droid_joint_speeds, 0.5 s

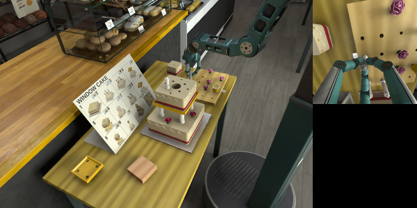R joints -5 9 76 -17 -48 -152, 495 9 47, 0 0 -100, -96 27 0, 10, tips 0 -14 153, 10 6 153, -12 7 153. Torso joints 835. Base. Camera -256 841 782, 61 -46 -65, -65 -76 -7

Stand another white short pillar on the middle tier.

[0.00, -0.03, 0.20, 0.05, -0.16, -0.08, 1.00, 0.000, 0.013, -0.006, -0.016, -0.008, -0.010, 0.016, -0.009, -0.009, 0.000, 0.000, 0.000, 0.000]
